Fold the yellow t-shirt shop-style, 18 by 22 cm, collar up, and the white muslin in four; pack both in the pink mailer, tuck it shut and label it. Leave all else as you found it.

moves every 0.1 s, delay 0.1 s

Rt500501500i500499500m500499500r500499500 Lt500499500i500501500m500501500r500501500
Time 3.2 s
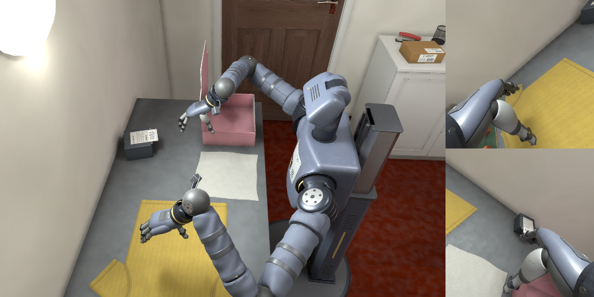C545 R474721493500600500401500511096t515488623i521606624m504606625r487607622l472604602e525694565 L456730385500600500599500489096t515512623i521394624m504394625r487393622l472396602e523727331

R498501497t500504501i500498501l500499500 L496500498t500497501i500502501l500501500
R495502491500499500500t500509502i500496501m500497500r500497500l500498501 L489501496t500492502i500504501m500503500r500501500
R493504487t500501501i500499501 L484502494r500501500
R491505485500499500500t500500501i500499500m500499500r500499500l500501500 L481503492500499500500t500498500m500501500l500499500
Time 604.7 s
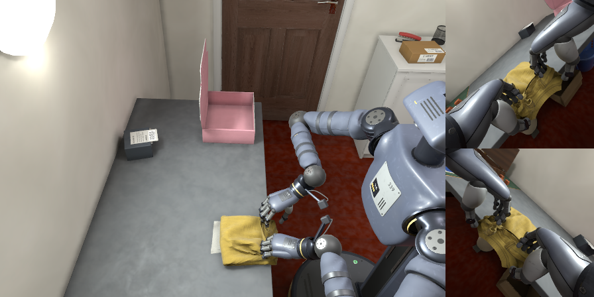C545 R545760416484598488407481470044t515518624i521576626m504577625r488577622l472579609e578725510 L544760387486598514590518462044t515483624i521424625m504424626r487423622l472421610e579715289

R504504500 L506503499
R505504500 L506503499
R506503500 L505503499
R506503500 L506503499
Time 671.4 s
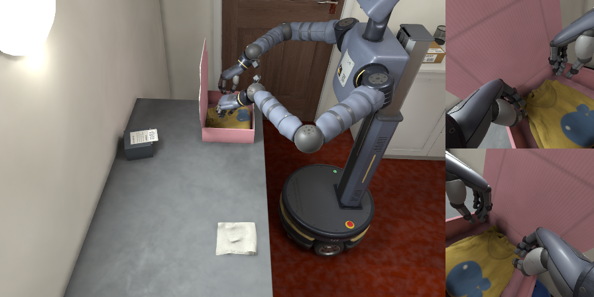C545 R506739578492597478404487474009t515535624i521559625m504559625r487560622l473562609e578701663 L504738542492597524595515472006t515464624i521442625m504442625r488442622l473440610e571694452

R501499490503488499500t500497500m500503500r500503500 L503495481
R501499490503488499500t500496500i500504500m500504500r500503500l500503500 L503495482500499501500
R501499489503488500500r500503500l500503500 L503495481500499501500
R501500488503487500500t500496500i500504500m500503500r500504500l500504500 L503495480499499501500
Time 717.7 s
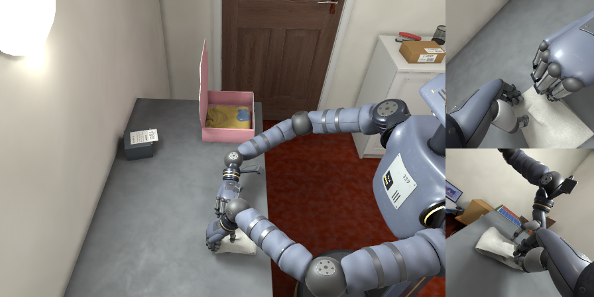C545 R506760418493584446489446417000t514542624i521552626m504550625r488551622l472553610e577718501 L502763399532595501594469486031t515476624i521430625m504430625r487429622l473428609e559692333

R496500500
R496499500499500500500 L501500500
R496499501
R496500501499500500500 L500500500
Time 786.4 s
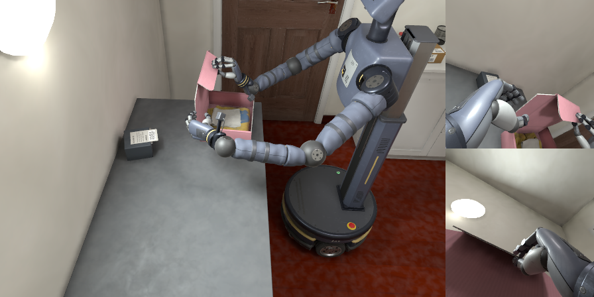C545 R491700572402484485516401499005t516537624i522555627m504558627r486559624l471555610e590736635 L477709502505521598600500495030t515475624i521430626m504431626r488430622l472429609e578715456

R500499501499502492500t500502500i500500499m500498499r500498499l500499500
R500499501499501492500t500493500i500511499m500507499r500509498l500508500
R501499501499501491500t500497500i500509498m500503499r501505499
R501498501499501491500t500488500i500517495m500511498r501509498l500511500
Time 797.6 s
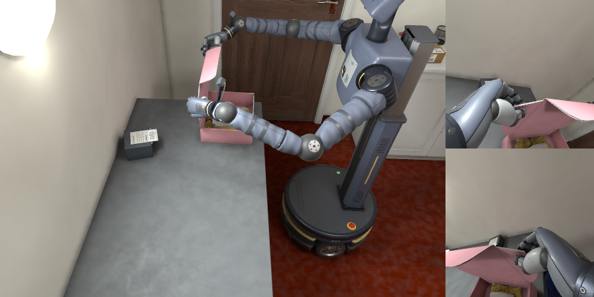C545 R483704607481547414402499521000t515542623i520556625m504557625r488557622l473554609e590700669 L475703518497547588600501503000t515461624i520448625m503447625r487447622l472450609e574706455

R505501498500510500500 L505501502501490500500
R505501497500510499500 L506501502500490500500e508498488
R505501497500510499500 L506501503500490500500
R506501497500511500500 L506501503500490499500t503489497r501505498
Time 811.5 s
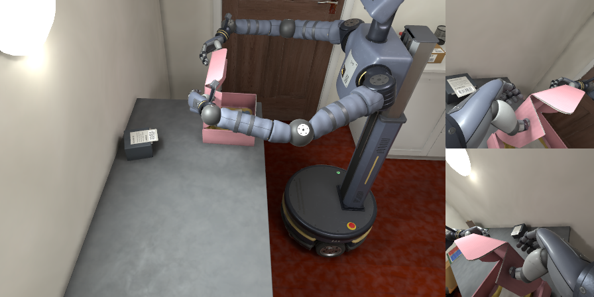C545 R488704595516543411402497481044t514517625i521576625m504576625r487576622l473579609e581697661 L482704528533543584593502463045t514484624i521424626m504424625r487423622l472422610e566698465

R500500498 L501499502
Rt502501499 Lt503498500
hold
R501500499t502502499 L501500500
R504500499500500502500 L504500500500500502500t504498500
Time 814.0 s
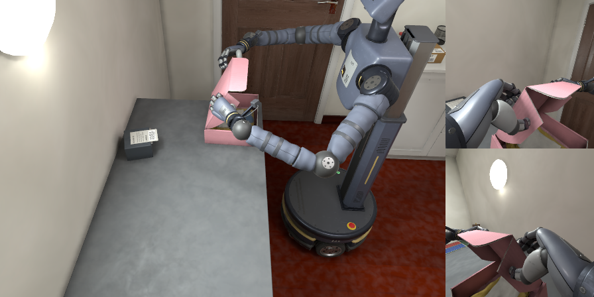C545 R509712592493549413415452480045t515517624i521577626m504576625r487577622l473579609e603712674 L503712526509549587580548464044t515483624i521423626m504424625r487423622l472422610e588719447

R509507499501500507500 L509507500501500507500
R508507498500500506500i500498499 L508507500501500506500
R507507498500500506500e508508500 L507507500501500506500
R507507498500500506500t501502501e508508499 L507507500501500506500
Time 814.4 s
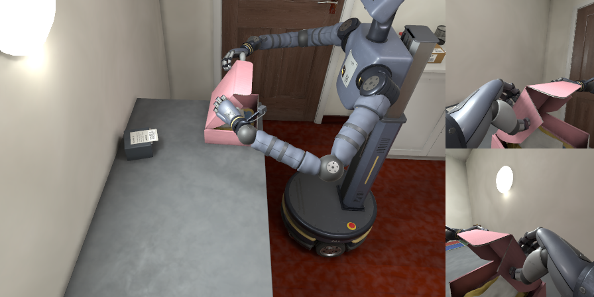C545 R513715592487549414420444480045t514516624i521577626m504576625r487577622l473579609e608717674 L507715526504549587575556465045t515483624i520423625m504424625r487423622l472422610e593723446

R506506499501500505500e508509498 L506506500501500505500i500501501
R504504499e505507498 L504504500
R501502500500500501500i500498500e502503499 Li501501501
hold
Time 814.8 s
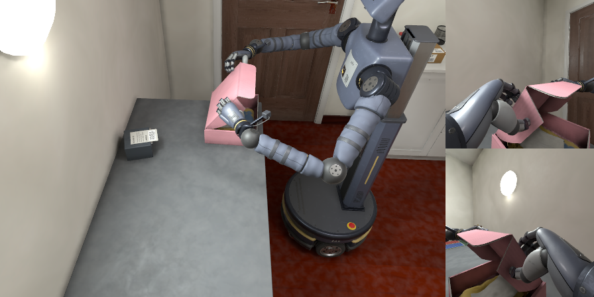C545 R515717592484549414424438479044t515517625i521577625m504576625r487577622l473579609e611720673 L509717525501548588571562465045t515483624i520423626m504424625r487423622l472422610e596726446

hold
R503503499500500502500t501502499 L503503500500500503500
R506506498500500505500 L505506500500500505500
R507508498500500507500 L507507500501500506500
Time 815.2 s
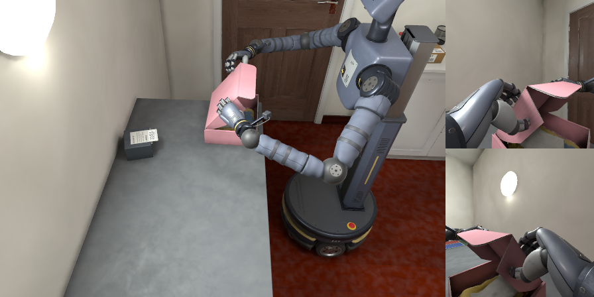C545 R516718592483549414425437479044t515517625i521576625m504576625r487577622l473579609e611721673 L509718525500548588570563465045t515483624i521423626m504424625r487423622l472422610e597727446

R507508498501500507500 L507508500501500507500t500499500i500502499
R507509498501500507500 L507509500501500508500
R507509498501500507500 L507509500501500508500
R507510498500500508500 L507510499501500507500t500498500
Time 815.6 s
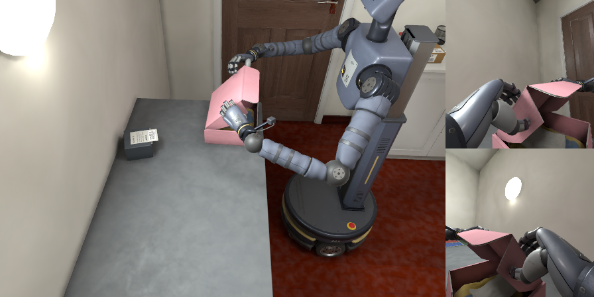C545 R519721591478548415432430478045t515517624i521577625m504576625r487577622l473579609e615727670 L512721525495547588563570466045t515483624i521424625m504424625r487423622l472422610e601731448

R506510498500500508500t500503500i500497500 L507511499501500508500i499501500
R506511498501500508500 L507511499501500508500
R506511498501500508500 L506511499501500508500
R506512499501500508500 L505511500501500508500
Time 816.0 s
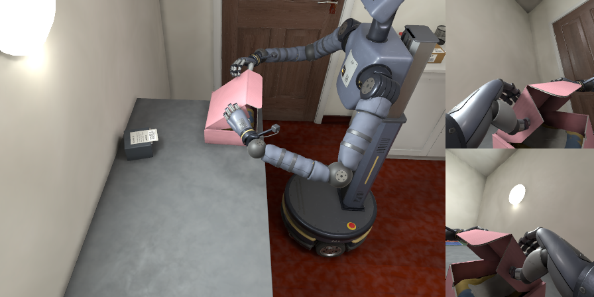C545 R522725591473546415441422477044t515517624i521576626m504576625r487577622l473579609e620734666 L515725525489545588554577467044t515483625i521423625m504424625r487423622l472422610e605737451

R505512499501500508500i500498499 L505511500501500508500t500498499
R504512499500500508500 L505511500501500507500
R504512499500500507500e507512489 L505511500501500507500i500502500
R504511498501500507500e506509491 L504511500501500507500t501498500
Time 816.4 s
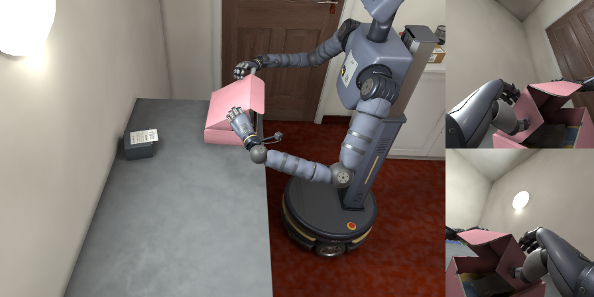C545 R524730591467543416451416477043t515518624i521576625m504576625r487577622l473579609e624740660 L518730524484543589544584468044t515483624i521424625m504424625r487423622l472422610e609741455

R503510499501500507500 L503510500501500507500
R503510499500500506500t501501500 L503510500501500507500
R502509499500500506500i499499500 L502509500501500505500
R501506499 L501505500501500503500e501502501
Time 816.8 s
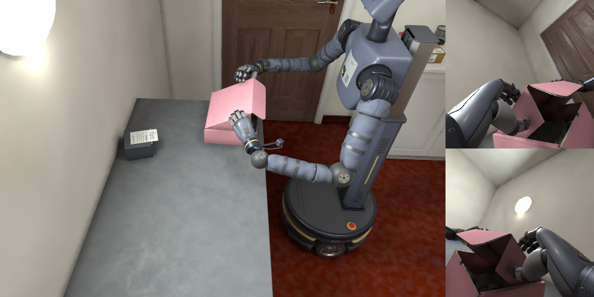C545 R526734591463540416460412476043t515518624i521576625m504576625r487577622l473579609e626744656 L519734524479540589535588469044t515483624i521424625m504424625r487423622l472422610e611745459

Ri499499501
hold
L500500501
R500499500501500500500t501499500i501500500m500501500r500501500l500501500
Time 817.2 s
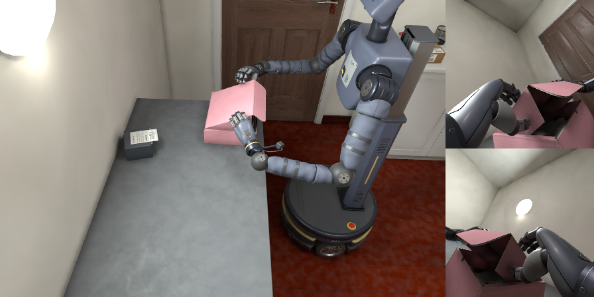C545 R526735591462539416463411476043t515518624i520576626m504576625r487577622l473579609e627746655 L520735524478538590532590469044t515483624i521424625m504424625r487423622l472422610e612745459

R501497505502501498500 Li501501500
R501495510504502497500t501497500i501502499m500503500r500502500l500503500
R503493510506502495500t501497500i500503500 Lt500498501
R503491508508503493500t499496500i500504500m500503500r500503500l500503500 Lt500499501
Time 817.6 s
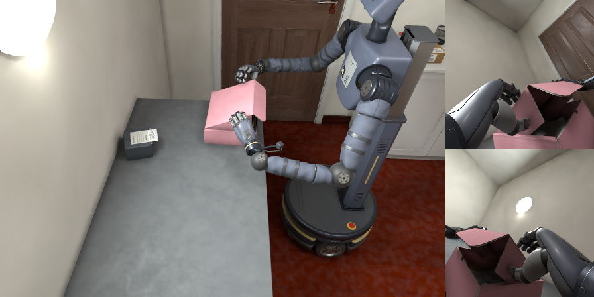C545 R526734593462543418460412473045t516517624i521576626m504577625r487578622l473580609e628744658 L520735524478538590532590469044t515482624i521424626m504424625r487423622l472422610e612745459

R503490505509504492500i500503500m500503500 Li500502499
R503490502508505492500t499497500i500504500m500503500r500504500l500503500
R504490501508505491500t500497500m500503500l500503500 Li499502499
R505490500508505490500t500497500i500503500m500503500r500504500l500503500
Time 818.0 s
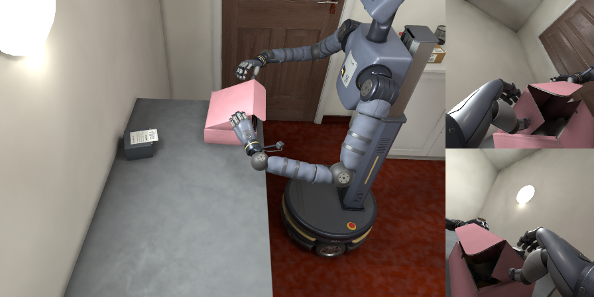C545 R527731595463557426449421465053t515513624i521581625m504581625r487581622l473583609e628732671 L520735524479538590532590469043t515482625i522424625m504424625r487423622l472422610e612745459

R506490499508506490500t500497500i500503500m500503500 Lt500500499
R506490499507506491500t500497500r500503500l500502500
R505492501506505492500t500496500i500504500m501504500r500503500l500503500 Li500502500
R504494501504504492500
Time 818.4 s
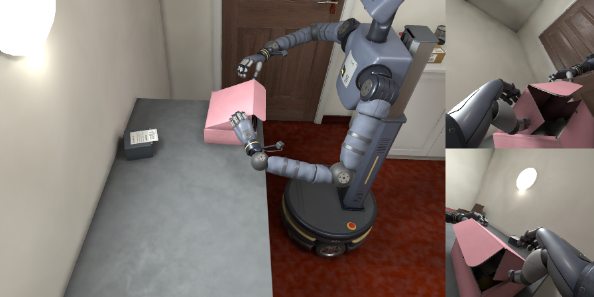C545 R530727595466570437436434461060t515509624i521585626m503584625r487585622l473587609e623708685 L520735524478538590532590469044t515482624i521424625m504424625r487423622l472422610e612745459

R504495500503504493500m500502500
R505495498504505492500t500497500i500503500m500503500r501503500l500501500 Li500502501
R505494499506506489500l500502500
R504495498506507488500t500496500i500504500m500504500r500505500l500504499
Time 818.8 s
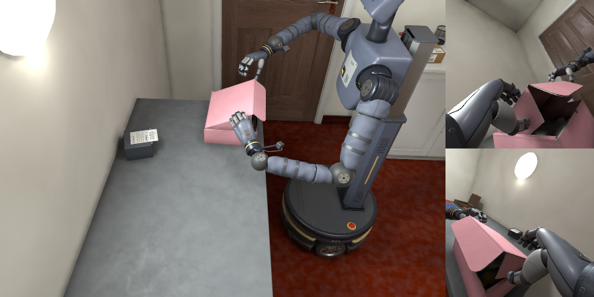C545 R532725596470577444426444462067t515506624i521588626m504588625r487588622l473590609e621698688 L520735524479538590532590469044t515482624i521424625m504424625r487423622l472422610e612745459

R503497494504507487500 Lt501500500
R503498488502507487500t500495500i500504500m500504500r500504500l499505498
R501499483502506488500 Li500502499
R501500480502505489500t500496500i500503500m500503500r500503500l500503499
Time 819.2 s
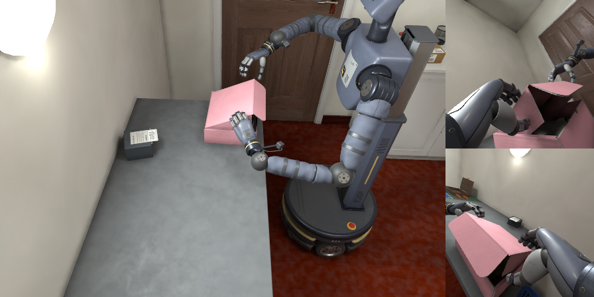C545 R534724593481586452413462467075t515502624i521592626m504592625r487593622l473594607e617700685 L520735524478538590532590469044t515483624i521423626m504424625r487423622l472422610e612745459

R500500479501505491500m500502500 Li500502499
R500499479501505492500t500498500i500502500m500503500r500503500l500501499 Lt501500501
R500499479501504493500m500502500
R499500480500504494500t500499500i500502500m500502500l500502499
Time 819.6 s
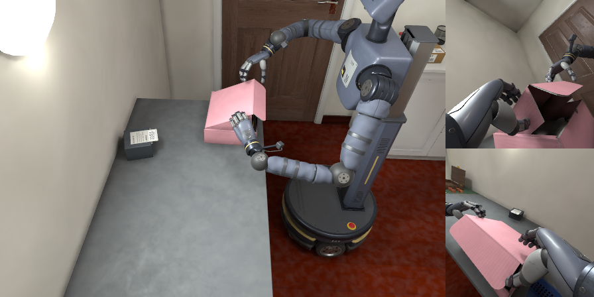C545 R535724585490589455407476474083t515498624i521595626m504595625r487596622l473596606e606705679 L520735524478538590532590469044t515482624i521424625m504424625r487423622l472422610e612745459

R499501481500503495500
R499500481500502496500
R498500481l499502499
R498502482500501499500
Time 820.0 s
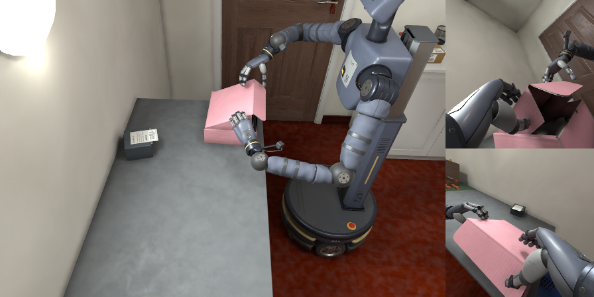C545 R535724576495589456404484478085t515497624i521597626m504597625r488597622l473597606e597708672 L520735524478538590532590469044t515482625i521424625m504424625r487423622l472422610e612745459

R498504484 Lt500500499
R498507486
R498510489
R498508493
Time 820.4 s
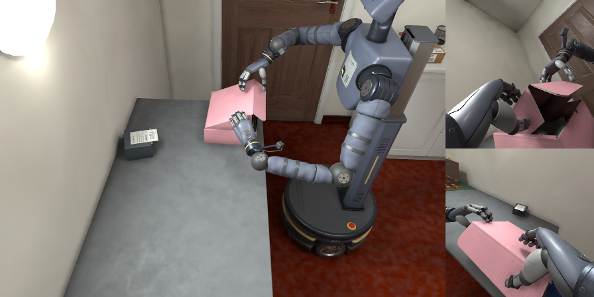C545 R534725569496590456403485479086t515497624i521597626m504597625r488597622l473595607e592711666 L520735524478538590532590469044t515483624i521424625m504424625r487423622l472422610e612745459

R499504497
hold
Li499502500
hold
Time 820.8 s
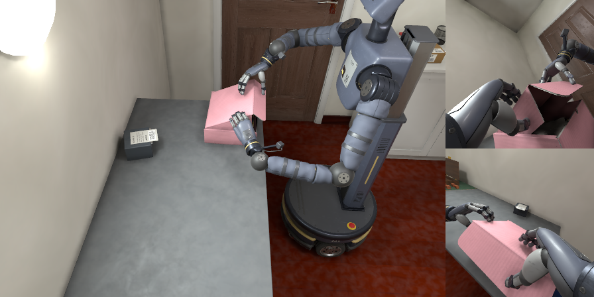C545 R533728567495590456403485479085t515497624i521597626m504597625r488597622l473595607e591712664 L520735524478538590532590469044t515483624i520424625m504424625r487423622l472422610e612745459

Lt501500501
hold
R500500501
Li501502500
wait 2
R501501500500499501500t500503500i500499500m500499500r500499500l499502499
R501503501500499502500t500508501i499497500m500498500r500498500l499501500
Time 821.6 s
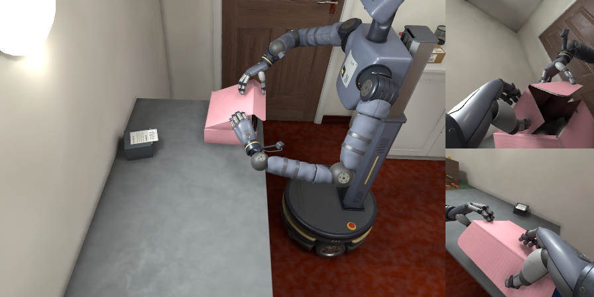C545 R533728567495590456404485479085t515497624i521597626m504597625r488597622l473595607e592712664 L520735524478538590532590469044t515483625i521424625m504424625r487423622l472422610e612745459

R501504501500499503500t500501500i499500500m500499500 Lt500500499
R500504501499499504500t500507501i500497500m500497500r500498500l499500500e505501504 Lt500499499
R500504500499499505500r500495500l500496501e506502505
R500504500499499505500
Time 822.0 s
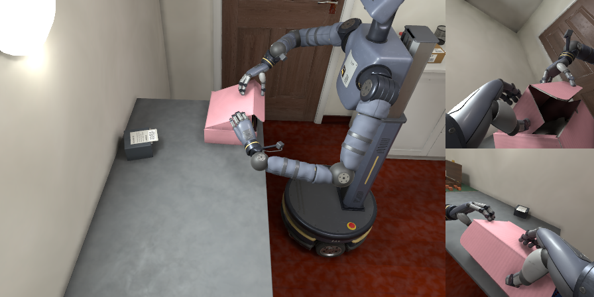C545 R533729567492589455405480477079t515501625i521594626m504595625r488595622l472595607e593713666 L520736524479538590532590469045t515484624i521424625m504424625r487423622l472422610e612745459

R500504500498498505500t500506500i500498500m500498500r500499500l500497501 Lt501498500
R500504500498498506500r500499500l500499501
R500504500499498506500i500498500m500498500 Li500499500
R499505500499498505500t500505500i500498500m500497500l500498501 Lt501497500
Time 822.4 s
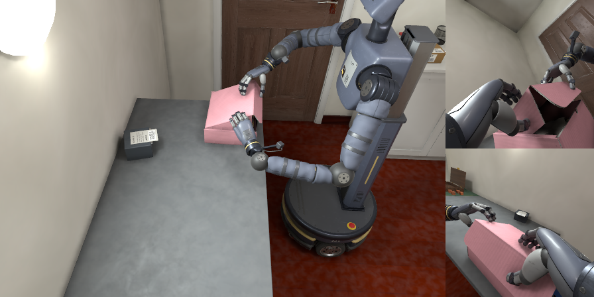C545 R533731567485587453408471475073t515505625i521592626m504593625r488593622l472592608e597715667 L520736524478538590532590469045t514484624i521425625m504424625r487423622l472422610e612745459

R499505500498498505500t500505500i500497500l500497501
R499505501498498506500t500505500m500497500r500499500 Lt502497500
R499504501498498506500t500505500i500498500m500497500l500498500 Lt502497500
R499504500498498505500t500505500i500498500m500496500l500498500
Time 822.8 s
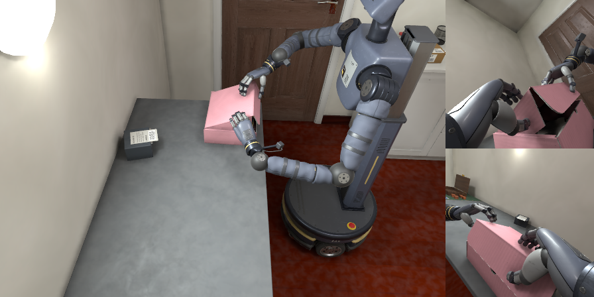C545 R533732567480584450411463473068t516507625i521589626m504592625r488592622l472589609e600717669 L520736524478538590532590469044t514483624i521424625m504424625r487423622l472422610e612745459

R499504500498498505500i500498500m500496500r500499500l500498500
R499505501498498506500t499505500i500497500m500496500
R499504501499499506500t499506500m500496500l500498500
R499504501499499505500i500498500r500499500
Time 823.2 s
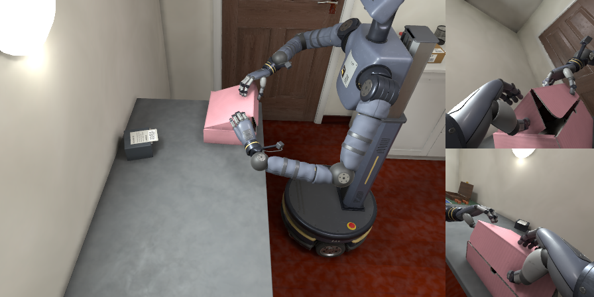C545 R533734568475581447415455472064t516509625i521586626m504589625r488591622l472586609e603719670 L520735524478538590532590469044t515483624i521424625m504424625r487423622l472422610e612745459

R499503500498499504500t499506500i500498500m500496500l500498500
R499504500498499504500i500498500
Rt500506500i500498500m500496500r500499500l500499500 Lt502498500
Ri500498500l500499500
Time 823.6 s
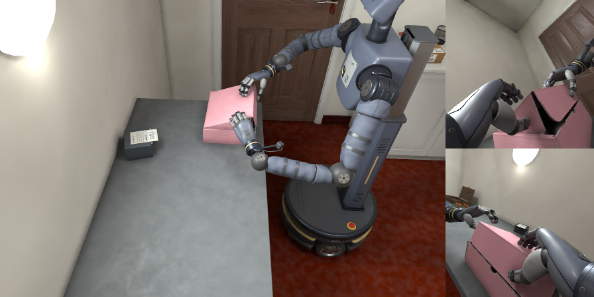C545 R533735568471578445419449471061t515510625i521585626m504587625r488591622l473584609e606721670 L520735524478538590532590469044t515482624i521424625m504424625r487423622l472422610e612745459

Rt500504500l500499500
R499501500t500503500i500499500
Rt500502500i500501500m500498500
Rt500501500
L499500499
Rt499500500 L496497494498500499500t503498501
Ri500501500 L492495490495499499500
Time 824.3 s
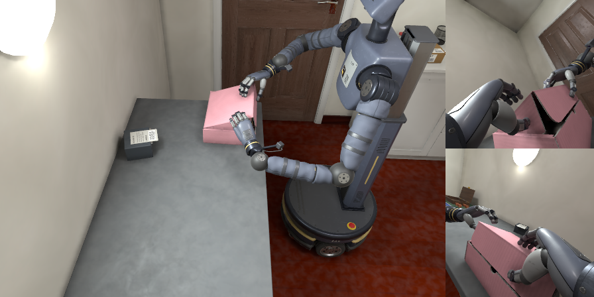C545 R532735568470578445419449471061t515510625i521585626m504587625r488590622l473583609e607721670 L520736524479538590532590469043t515482624i521424625m504424625r487423622l472422610e611745459

L487494494492498499500t500499500
L483494500490497498500t498500500i500501500m500501500r500501500l500501500
L481494504489497497500t498501499
Rt499504500i500499500 L479495505488498497500t499500500i499500500r500502500
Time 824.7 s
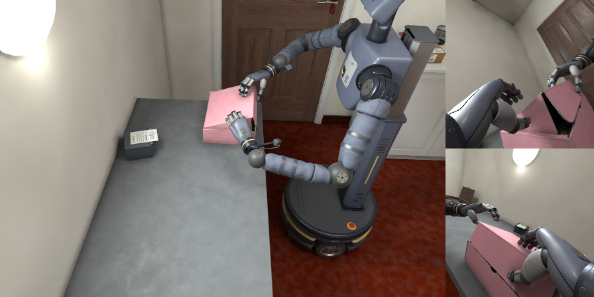C545 R532735568471578445419449471062t515509625i521586626m504587625r488590622l473583609e607721670 L514733521477549584535585461042t516480625i521424625m504424625r487424622l472422610e607741455

L478495506488498498500i500501500m500502500l500501500
L477496507488497498500i500501500m500501500r500502500l500502500
Rt499502500 L476496507488497497500t500495499i500503500m500502500
L476496508488497498500t499498500m500502500r500502500l500502500
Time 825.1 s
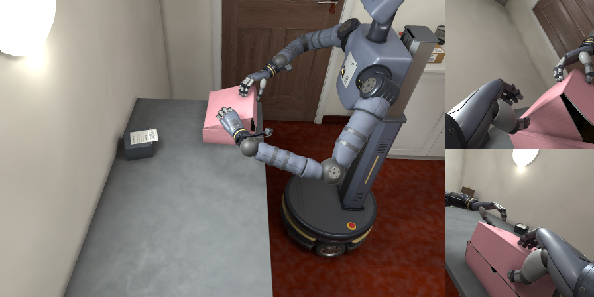C545 R532735568471578445419449471061t515509625i521585626m504587625r488590622l473583609e607721670 L505732524477564574540575447040t516481625i521425625m504426625r487426622l472423610e597733453

Rt499501500 L477497510488497498500t500495499e476477501
Ri500501500 L478498512488497498500t499500500i500501500m500502500r500502500l500502500e476478504
L480499515489497498500t500496500i500502500r500501500
Rt499501500 L484501520490498498500t500501500i500501500r500501500
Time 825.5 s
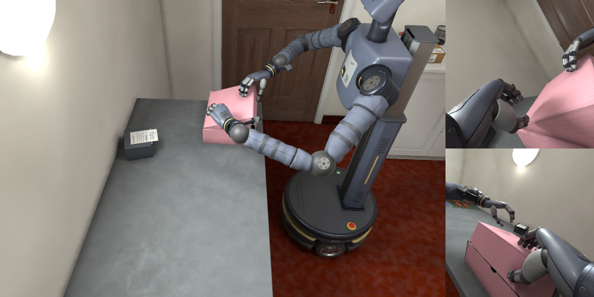C545 R532735568470578445419449471062t515509625i521585626m504587626r488590622l473583609e607721670 L494731527477577560545563437034t515477624i521428625m504428625r487428622l472425610e586724454

L486501523491498498500t500496500i500503500m500501500
Rt499503500i500499500 L488502523492498499500t500501500i501500500r500501500l500501500
Rt499504500 L490502524493498499500i500501500m500501500
L490503524494498499500m500501500r500501500l500501500
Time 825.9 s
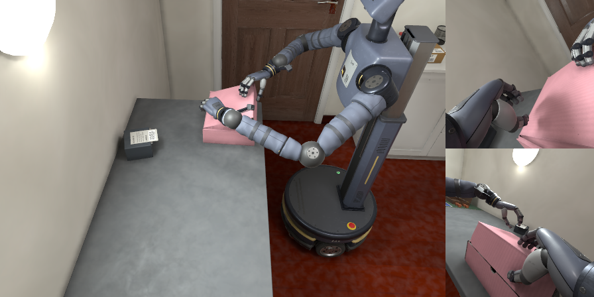C545 R532735568471578445419449472062t515509625i521586626m504587626r488590622l473583609e607721670 L488732536478585548549552430030t515475624i521430625m504429625r488429622l472427610e577718460

Rt499503500 L490503524494499499500
Rt499502500 L491503524494499499500r500501500l500501500
Rt499501500 L493503524495499499500t500499500m500501500
Ri500501500 L494505523495499499500
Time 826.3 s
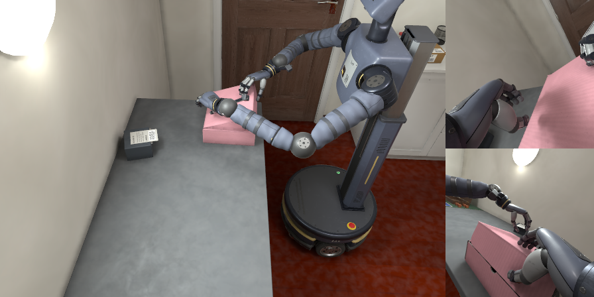C545 R532735568471578445419449471061t515509625i521585626m504587626r488590622l473583609e607721670 L484734546479590539551544426031t515476624i521430625m504430625r488430622l472427610e571714468

L495506522495498500500
L496506521496498500500
L497507520496499499500
Rt499503500i500499500 L497509519496500499500e493493516
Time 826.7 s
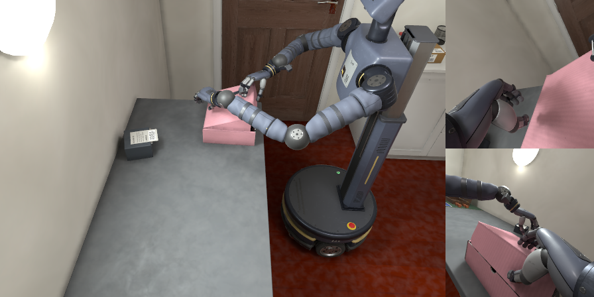C545 R532735568471578445419449472062t515509625i521586626m504587626r488590622l473583609e607721670 L481736556479592532553538425030t515476624i521430625m504431625r488430622l472428610e567712476

Rt499504500 L498511517497500500500
L499511513498499500500
Rt499503500 L500507507
Rt499502500 L500502502
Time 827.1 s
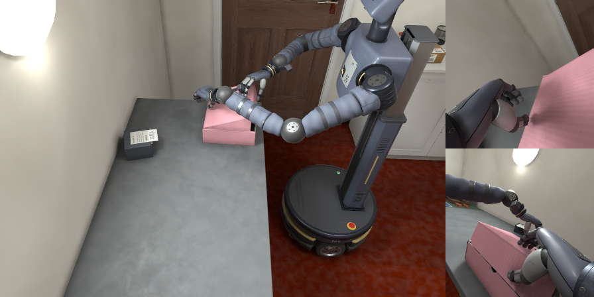C545 R532735568471578445419449472061t515510625i521585626m504587626r488590622l473583609e607721670 L480741563480594528554534423030t515476624i521430625m504431625r488430622l472428610e564711483

Rt499501500
Ri500501500
Rt499500500
L502503500
Rt499503500 L504505499
